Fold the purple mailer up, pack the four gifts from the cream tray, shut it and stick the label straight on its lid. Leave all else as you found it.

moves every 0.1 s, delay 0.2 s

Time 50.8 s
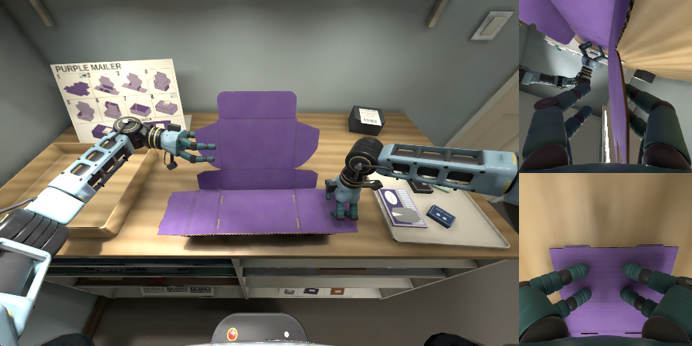C548 R560629328500600500501500400037t519474611i519527611m481527611r481474611e613548280 L466591354598521494498536593039t518528631i519472631m481472631r481528631e399581282 E500549

L492502502
Ri500506503 L485502501501500501500
Rr500497502 L480502501
L475502501501500500500
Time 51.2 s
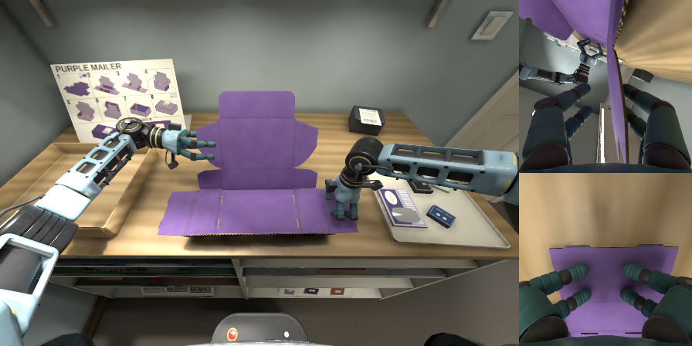C548 R560629328500600500501500400037t519474611i519527611m481527611r481474611e613548280 L465591356598519495498539592039t518528631i519472631m481472631r481528631e400581284 E500549

L467502501
L461501501500500500500
L461501501499500500500
R501507499 L468502501497499502500t500495500i500505500m500505500r500495500
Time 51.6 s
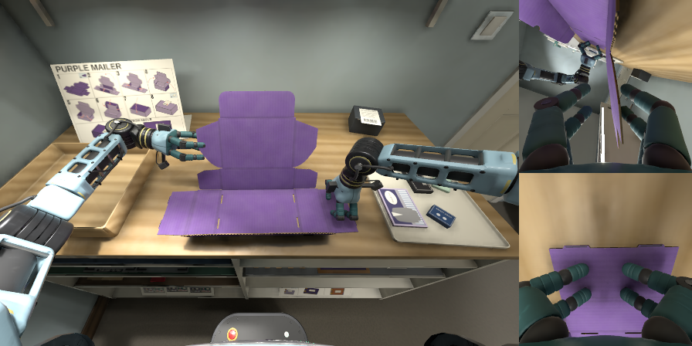C548 R560629328500600500501500400037t519474611i519527611m481527611r481474611e613548280 L456592356598519495498538593039t518528631i519472631m481472631r481528631e399580283 E500549

R502499499 L479505502492495505500
R499491498501499500500 L488510502485491508500t500495500i500505500m500505500r500495500
R493486497i500505502 L492513502479487512500t500498500i500502500m500502500
R480484496501499500500t500500499i500502500m500502501r500500499 L492516501475484515500t500494499i500509498m500509498r500491498
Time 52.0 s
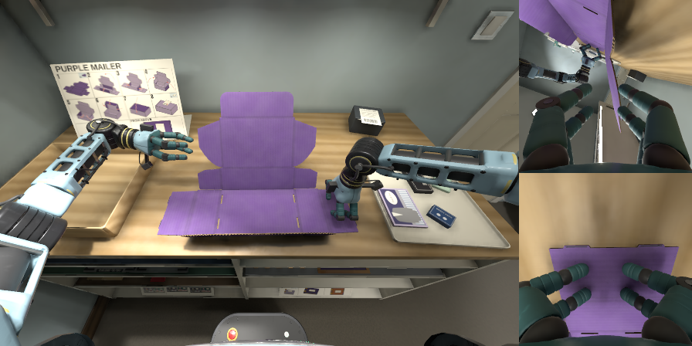C549 R560628327500600499501499400039t519473611i519528612m481528612r481473612e613547278 L444593357598521497493543590031t518523631i519476631m481476631r481524631e396577281 E500549

R462489495t500501499i500498498m500498498r500501499 L491517501473482516500t500498500i500502500m500502500r500497500
R446495495i500497497m500497497e470494531 L490519502472482516500t500495499i500508498m500508498r500492498
R437499495r500501499e461494536 L491519503472482516500t500501501i500499501m500499501r500501501
R433500494i500499499e456496536 L491519504472482517500
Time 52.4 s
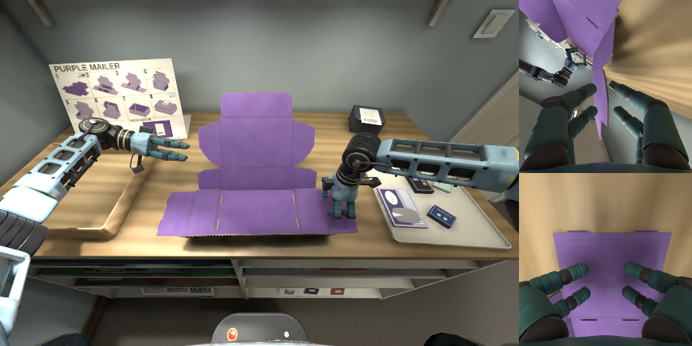C549 R552624326501600501502500400039t519473611i519528612m481529613r481473612e608546284 L441599358592538506469564571022t518519631i519481630m481481630r481519631e391574278 E500549

R433500494e452498534 L492519504472481517500
R433500493 L492518503472481517500t500501500
R436500494 L492518503472482517500r500501500
R443501494 L493517503474483516500
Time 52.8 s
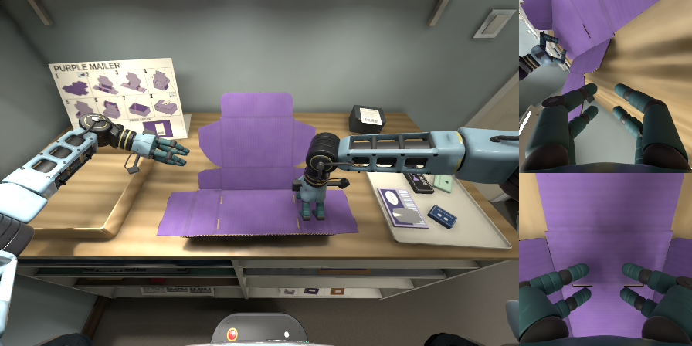C549 R529624325501600500502500400037t519474611i519526611m481526611r481473611e593544295 L438606359581558509444574538023t518520631i519481631m481481631r481519631e391571278 E500549

R458504496 L495514503478486514500
R474507497 L496510502484489511500
R487511498
R494513498 L500502500
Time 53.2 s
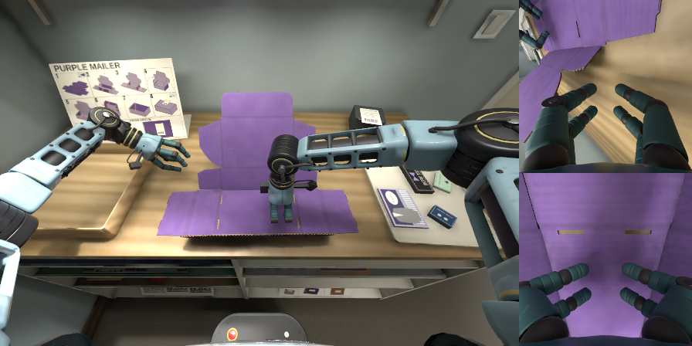C549 R512625323501600500502500400037t519474611i519526611m481526611r481474611e580546301 L435612360569572503427569504024t518520631i519480631m481480631r481520631e394568282 E500549

R498515498
R500514499 L501500499
L501499499500500500500
hold
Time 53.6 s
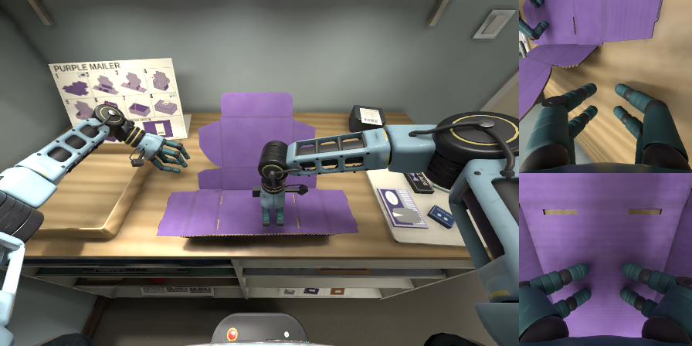C549 R509628323501600500502500400037t519474611i519526611m481526611r481474611e578548302 L434614361566575502425566498024t518520631i519480631m481480631r481520631e394568283 E500549

Rm500501501
Rr500499501
Rt500499501 L501500500
Ri500502502m500502502 L501500500
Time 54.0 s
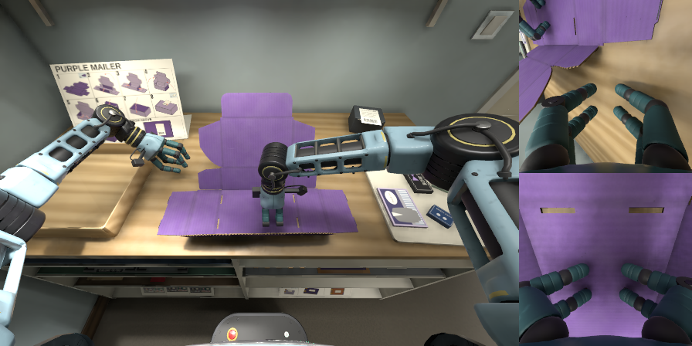C548 R509629324500600501502501400035t519474610i519526610m481525610r481474610e578548302 L434614361566575502425566498024t518520631i519480631m481480631r481520631e395568284 E500549

L504507503
L509515507
L518518508
Rt500498502m500503503r500498502 L526514506
Ri500503503 L530508503
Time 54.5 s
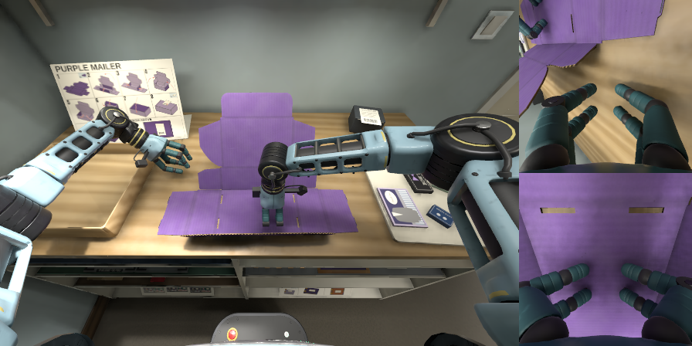C548 R509629324500600501502501400035t519474610i519526610m481526610r481474610e578548303 L437617363566575502425566498024t518520631i519480631m481480631r481520631e397569286 E500549

L530503500
L523501489
R501509499m500503503 L516500475
Rr500497502 L510500462
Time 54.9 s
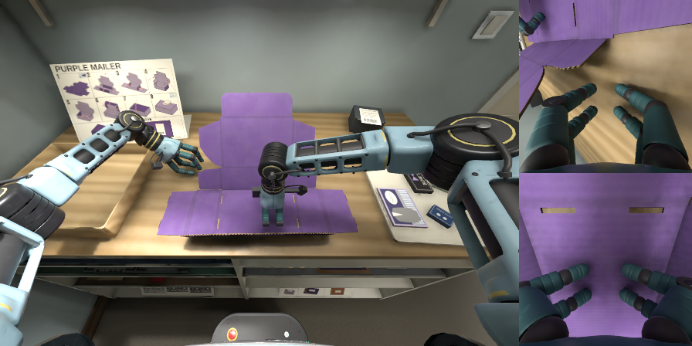C548 R509629324500600501502501400035t519474610i519526610m481526610r481474610e578548302 L445619364566575502425566498024t518520631i519480631m481480631r481520631e399571287 E500549

Ri500503503 L509500456
Rt500497502 L513501455499501500500
Rm500504504r500497503 L518502456499501502500i500499500m500499500
Ri500504504 L526501460499501504500
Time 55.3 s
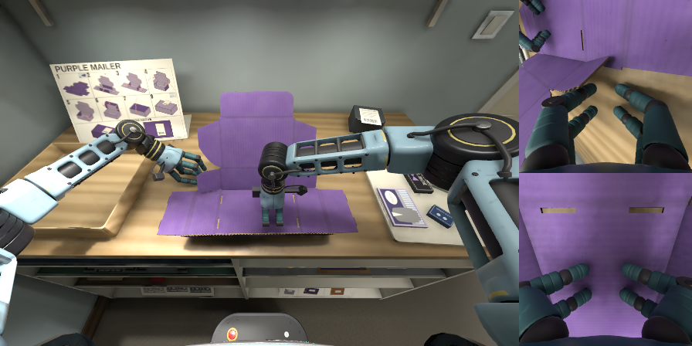C548 R509629324500600501502501400035t519474610i519526610m481526610r481474610e578548303 L449619352565576503424565498024t518520631i519480631m481480631r481520631e391571279 E500549

L532500465499501507500t500501500i500498500r500501500
Rr500497503 L539499473499501507500m500499500
Rm500505504 L543500482t500499500i500498500m500500499
Ri500505504r500496503 L544499492t500499500m500501500
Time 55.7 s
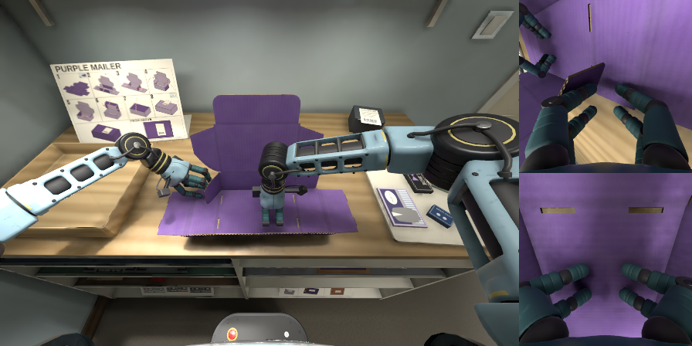C548 R509629324500600501502501400035t519474611i519525610m481525610r481474611e578548303 L458620339561579502421561498024t518521631i519481631m481480631r481520631e385569272 E500549

Rt500497502 L542500499i500499500m500498501r500499500e516503520
L523499496m500494502
Rm500506503 L497498488t500502500i500499500m500492502r500501500
Ri500506503r500496502 L469497483m500493501
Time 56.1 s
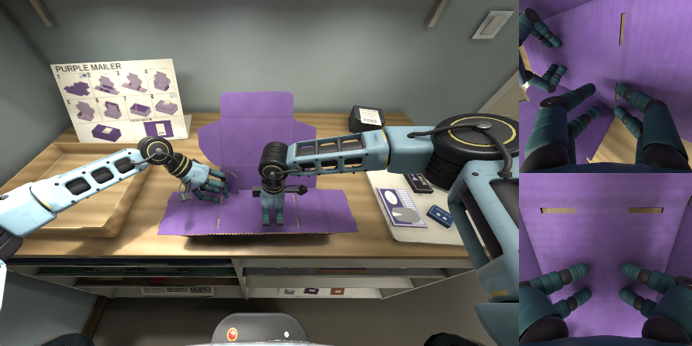C548 R509629324500600501502501400036t519474611i519525611m481525611r481474611e578548303 L472620336559581502419559498025t518520631i519479631m481483630r481520631e389570277 E500549

L451498482500500501500t500503500i500498500m500492501r500503500
L442499478500500503500t500507500i500493500m500489500r500507500
Ri500506504m500506504r500495502 L440499471499500506500i500494500m500494500
L443497463499500507500m500498500
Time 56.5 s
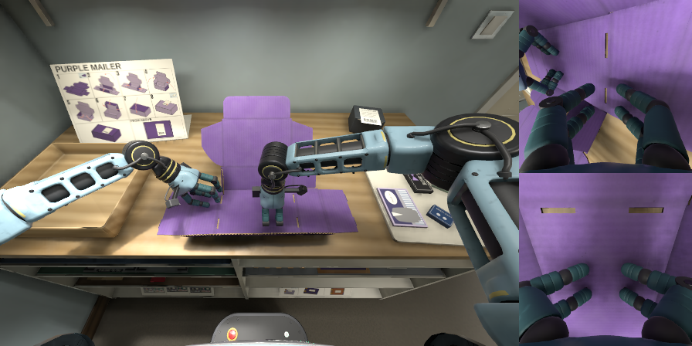C548 R509629324500600501502501400036t519474611i519526610m481526610r481474611e578548303 L459619329558582502418558498031t518524631i519476631m481473632r481523631e382566267 E500549

Rm500507504 L447497457499500508500m500502500
L456497452497501508500
Rt500496502i500507504 L467497450495501507500
L480498451492501504500
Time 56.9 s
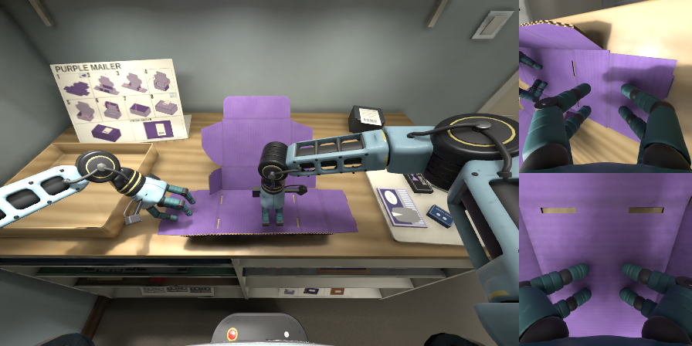C548 R509629324500600501502501400036t519474611i519526610m481526610r481474611e578548303 L441618316551586502414551498040t518528631i519472631m481471632r481528631e374558250 E500549

L491499452490501502500
L499499452489501501500
Rm500508504 L503499453488501500500
L509499457489500500500
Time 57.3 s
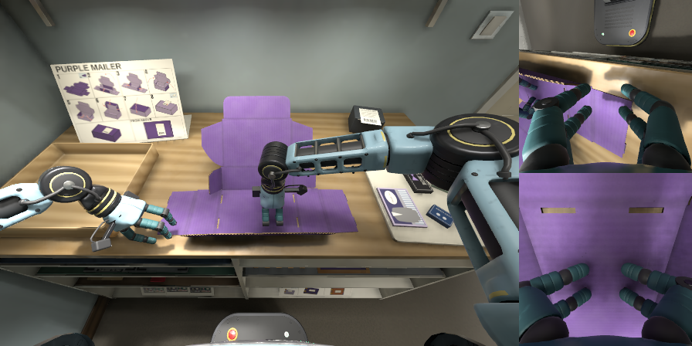C548 R509629324500600501502500400036t519474611i519526610m481526610r481474611e578548303 L436618301547588495412547494040t518528631i519472631m481472632r481528631e373553241 E500549

L515499463490500500500
Ri500508504 L525499475
L532499489
Rt500496502 L528500508500501499500
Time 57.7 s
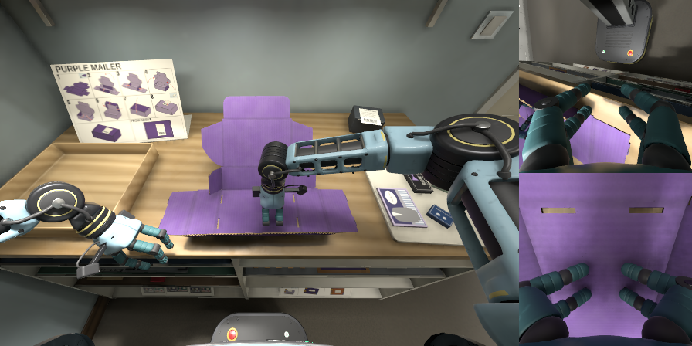C548 R509629324500600501502501400036t519474611i519526610m481526610r481474611e578548303 L439617287547587486412546489040t518528631i519472631m481472632r481528631e373548234 E500549

L518502525504501499500
Rm500509504 L510503538508500500500
L508504544511500500500
L511505545513499500500
